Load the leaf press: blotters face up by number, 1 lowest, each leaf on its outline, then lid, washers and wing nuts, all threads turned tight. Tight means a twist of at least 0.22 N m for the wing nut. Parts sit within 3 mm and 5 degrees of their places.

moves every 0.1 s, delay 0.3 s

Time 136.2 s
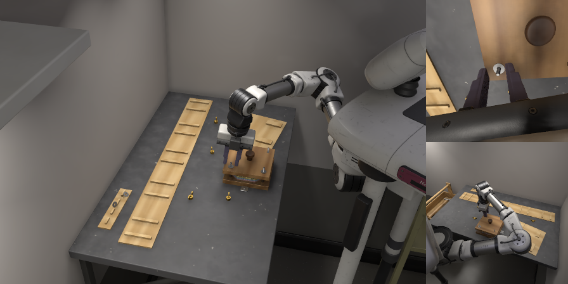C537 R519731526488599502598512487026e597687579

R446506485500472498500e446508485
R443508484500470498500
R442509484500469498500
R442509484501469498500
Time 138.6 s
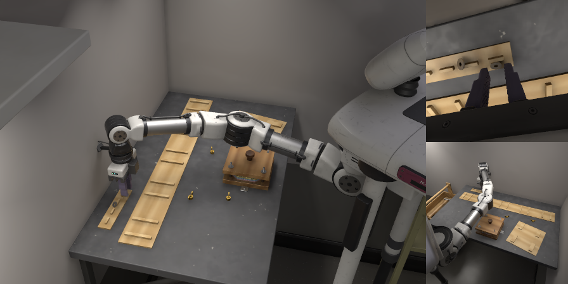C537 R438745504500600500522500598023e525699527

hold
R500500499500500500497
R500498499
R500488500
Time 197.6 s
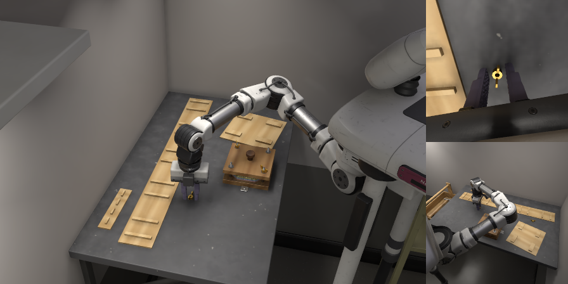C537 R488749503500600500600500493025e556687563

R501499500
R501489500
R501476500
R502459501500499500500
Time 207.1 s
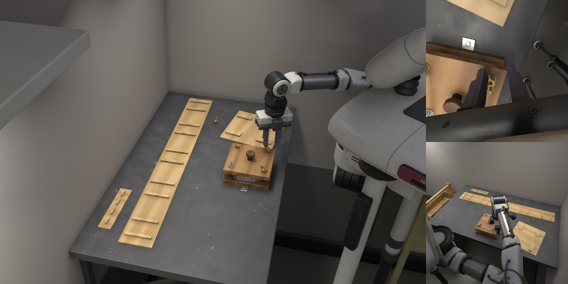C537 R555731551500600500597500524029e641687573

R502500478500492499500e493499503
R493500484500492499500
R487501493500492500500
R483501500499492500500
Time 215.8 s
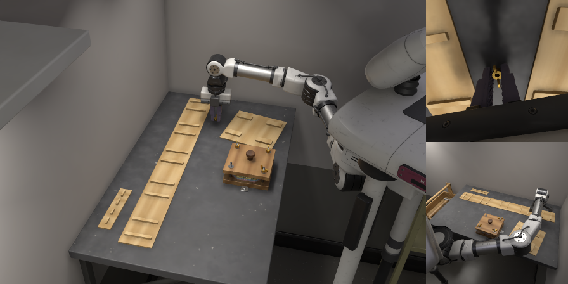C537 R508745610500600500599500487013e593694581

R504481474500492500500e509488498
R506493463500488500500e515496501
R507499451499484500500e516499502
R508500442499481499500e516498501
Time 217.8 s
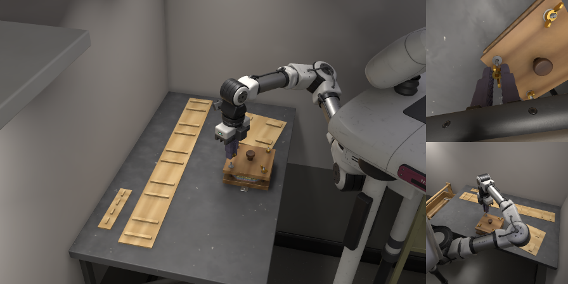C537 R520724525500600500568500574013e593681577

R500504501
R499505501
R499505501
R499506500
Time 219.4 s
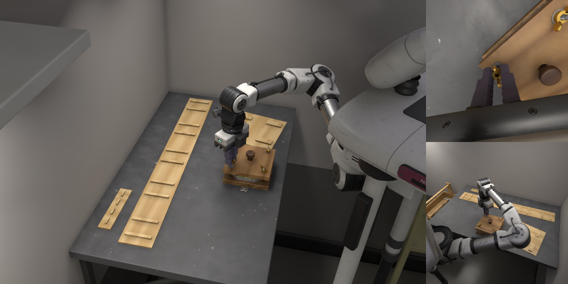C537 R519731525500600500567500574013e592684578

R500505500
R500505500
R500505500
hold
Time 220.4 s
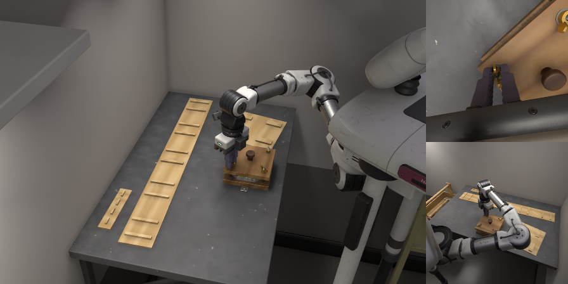C537 R520733525500600500567500574013e592686578

hold
R499500500500519500500
R499500500500538500500
R499500500500548500500e506479494
R499500500500553500500e503487496
R499500500500555500500e501494498
R499501500500552501515
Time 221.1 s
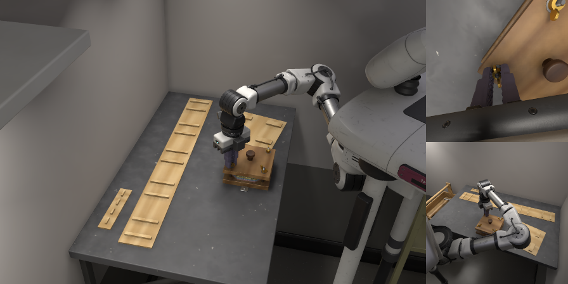C537 R520733526500600500584500554013e593683578

R499500499500533501500
R498500500500512500500
R499501500500502500500
R500500499
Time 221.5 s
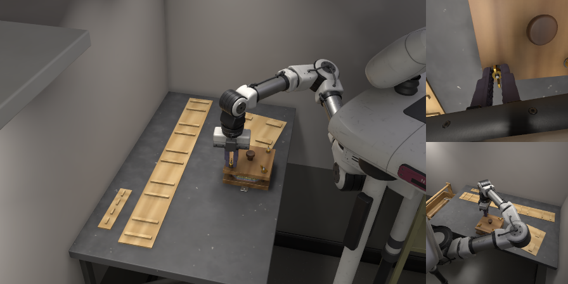C537 R520734526500600500598500479013e595678576

R497495494500496500500
R492491490500492500500
R488493489500490500500
R486498492500490500500
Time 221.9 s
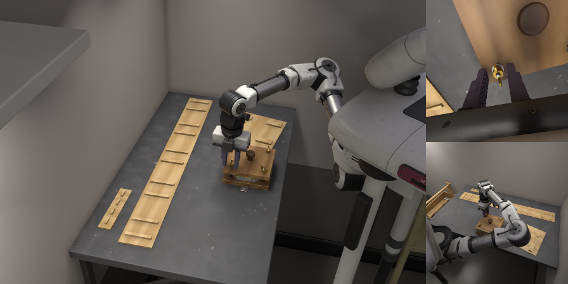C537 R519734525500600500595500469028e595677576

R485500499500490500500
R486500507500490500500
R492500517500491500500
R499501523500491501500
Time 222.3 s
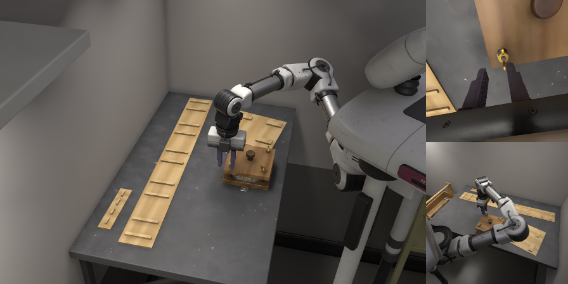C537 R515731521500600500598500482029e588677574

R506501521500490501500
R512500512500490500500
R514500501501490500500e512499502
R515500493501490500500
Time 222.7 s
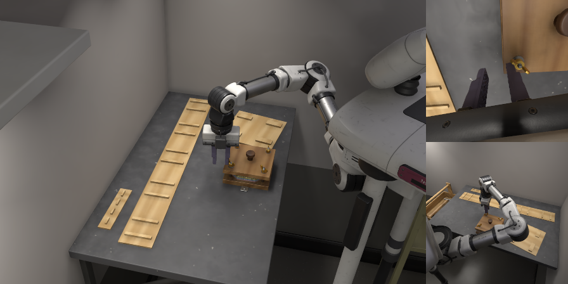C537 R511731526500600500600500494028e588680576

R513500483500490499500
R507501475500490499500
R499501475500490500500
R492500481500491500500
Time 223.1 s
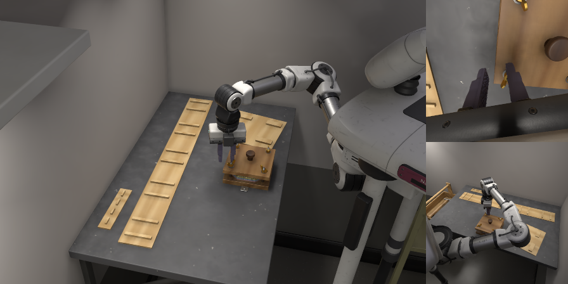C537 R516731529499600500600501509027e593681577

R487500491499491500500
R484500500499490500500
R485500512500490500500
R489500520500490500500
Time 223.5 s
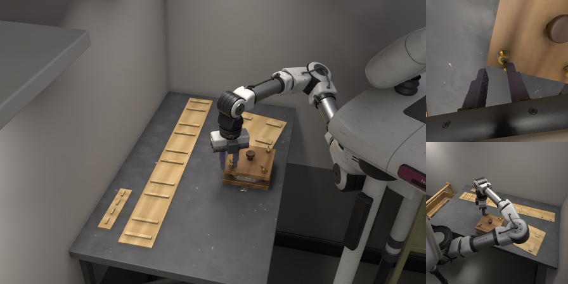C537 R518731521500600501597500523028e588681576

R497500521500491501500
R506500516500491500500
R513500508500490500500e514503504
R516500500500490500500e513501503
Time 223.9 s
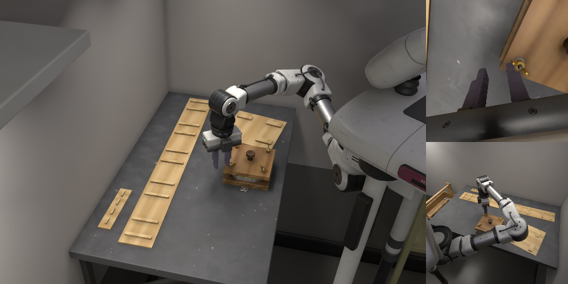C537 R511731523500600500592500539028e584684576

R518501489500490500500
R517501480500490500500
R510501477500490499500
R500500480500491499500
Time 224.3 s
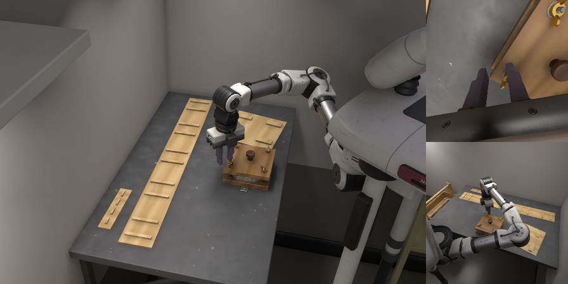C537 R515731527500600500586501552027e590686578

R492500487500491499500
R486500493500490500500
R481500504500490500500
R481500514499490500500
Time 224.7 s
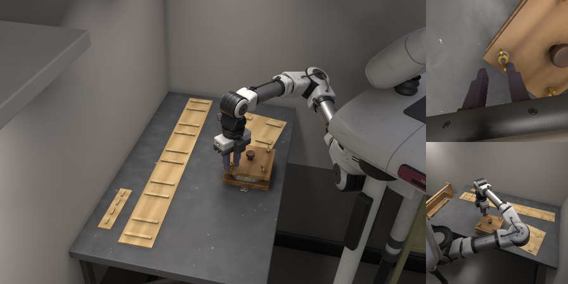C537 R520732520500600500577500563029e588687578

R488500518499491501500
R499500516500491501500e509505504
R509500512501490500500e514500504
R515500508501490500500e519492503
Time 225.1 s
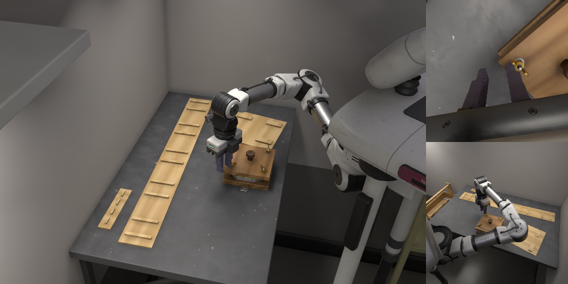C537 R513732520501600500567500574028e582688577

R521500499500490500500e521486501
R523500489500490500500e516490501
R518501483500490500500e505497500
R508500482500491500500
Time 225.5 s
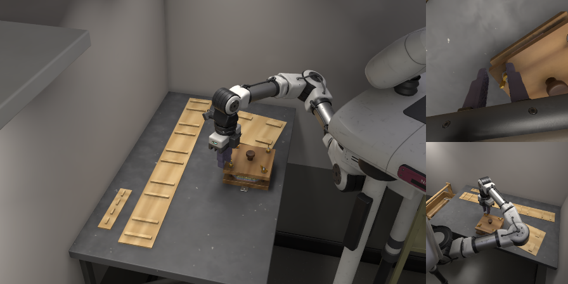C537 R515732525500600500556500583027e587689578

R497500485500491499500
R490500488500490499500
R482500496499490500500
R477500505499490500500
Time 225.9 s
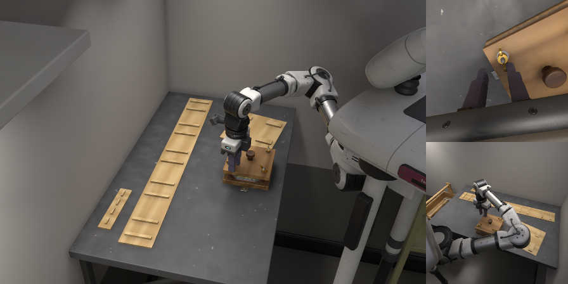C537 R522732520499600500543500590029e591686578

R481500511500490501500
R491501514500490500500
R503500514500491500500
R510500513500491501500e517502505
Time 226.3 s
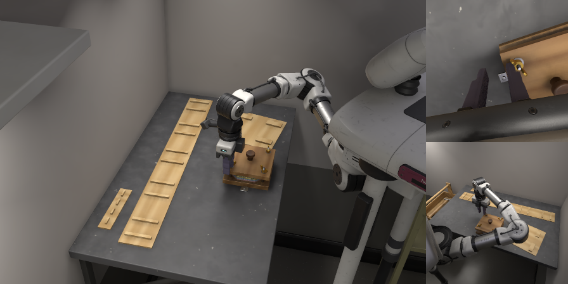C537 R517732518500600500531500595028e583688577

R520500508501490501500e526489503
R525501502501491500500e526486502
R514503502500495499500e514494501
R497506504
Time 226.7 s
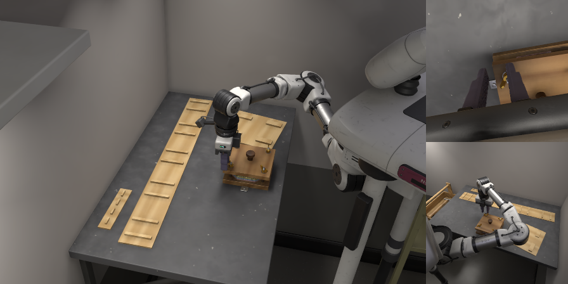C537 R515732523500600500516500599027e586690578

R492505504
hold
hold
hold
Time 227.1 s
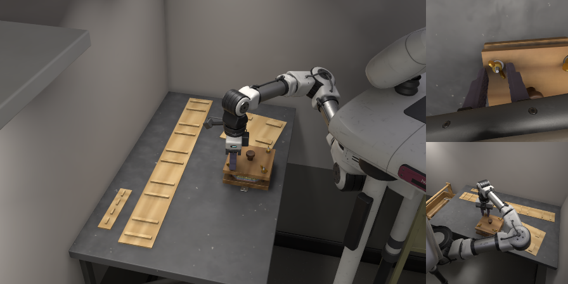C537 R520733525500600500507500600028e592687579

R500500500500500500472
R500500500
hold
hold
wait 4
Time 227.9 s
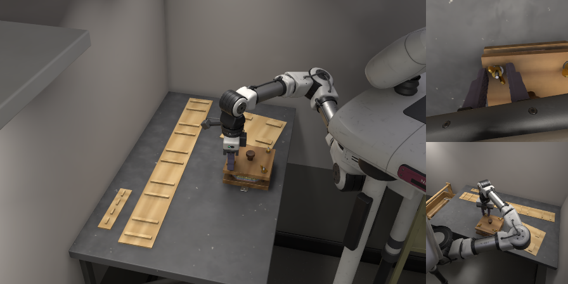C537 R520734525500600500507500600028e592688579

hold
hold
R500500501500502500500
R500500500500516500500
R500500500500533500500
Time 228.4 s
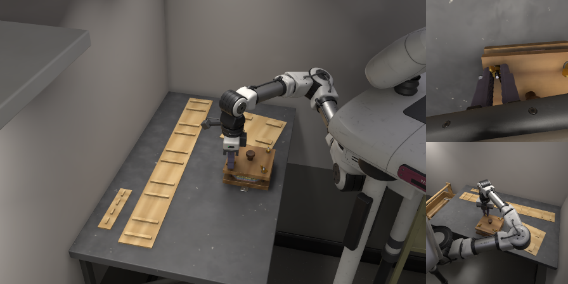C537 R520734525500600500507500600012e592688579

R500500500500545500500e506480495
R500500500501551500500
R500500500501552500500e503487496
R500500500500549500500e501497499
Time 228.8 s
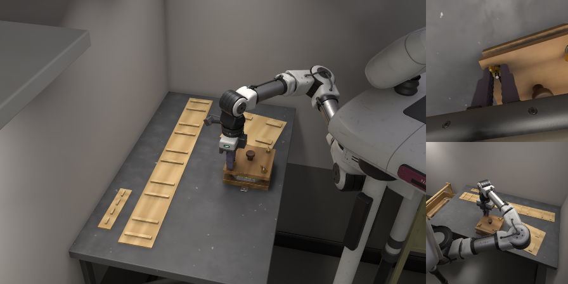C537 R520734525500600500539500592012e592685578

R500500500500543500500
R500500500500536501500e499505501
R499500500500528501500
R499500500500520500500
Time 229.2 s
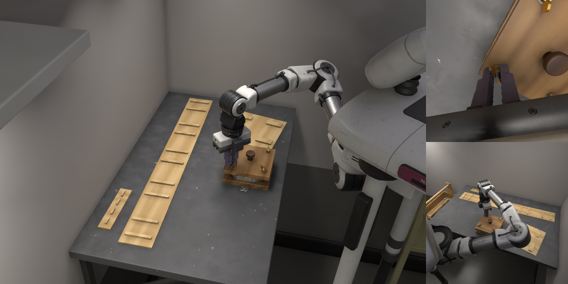C537 R520734525500600500591500542012e594679577

R499500500500512500500
hold
hold
R499500500500501500517
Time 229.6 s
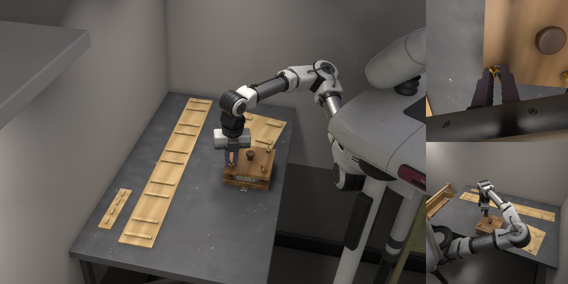C537 R520734525500600500600500508013e594680577

hold
hold
hold
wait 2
R500499500
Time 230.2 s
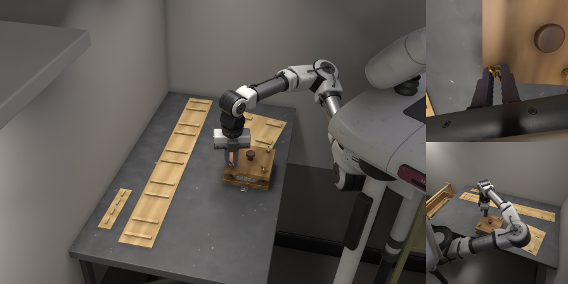C537 R520734525500600500600499506012e594679576

R500491500
R501481500
R501468501
R502458505500500500530
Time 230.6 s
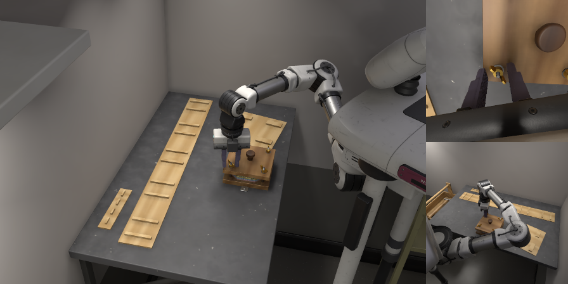C537 R519734525500600500600500505030e594679576

R504456518
R507461531
R509469539
R509478540500499500500
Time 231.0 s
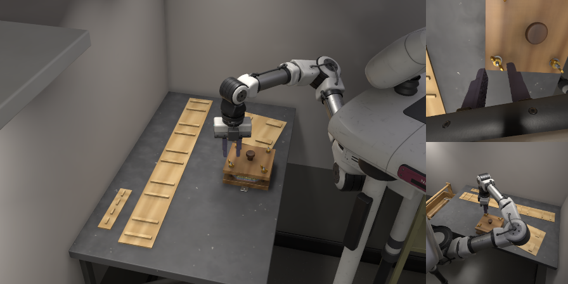C537 R520721526500600500600500505030e595675575

R507486532
R505491521
R503496510
R501499503
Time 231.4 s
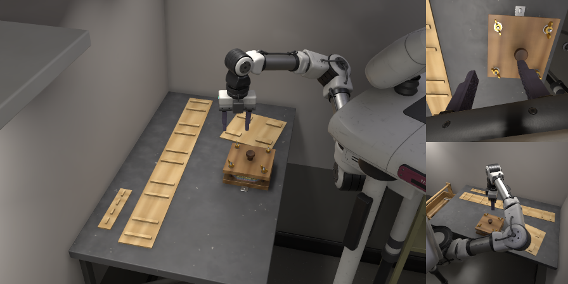C537 R523708539500600500600500505060e603674575

hold
hold
hold
hold
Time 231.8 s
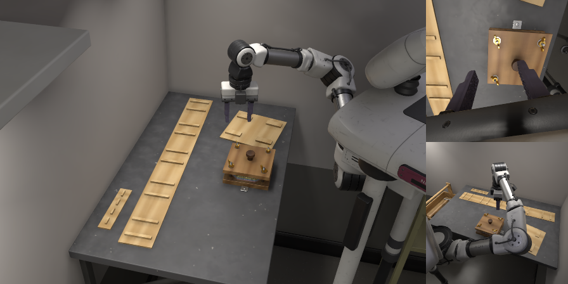C537 R525705547500600500600500506060e606674576

hold
hold
hold
hold
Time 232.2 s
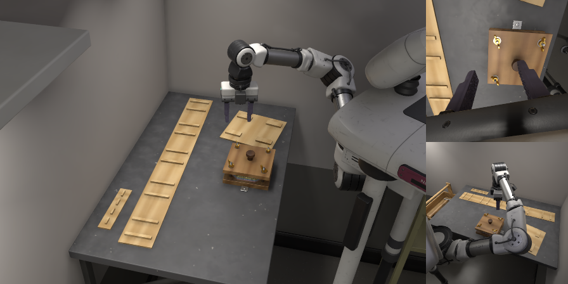C537 R525705547500600500600500506060e606674576

hold
hold
hold
hold
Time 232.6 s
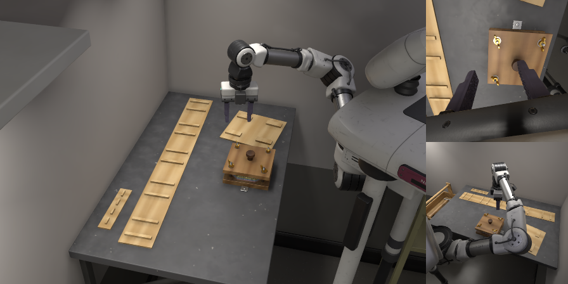C537 R525705547500600500600500506060e606674576

done
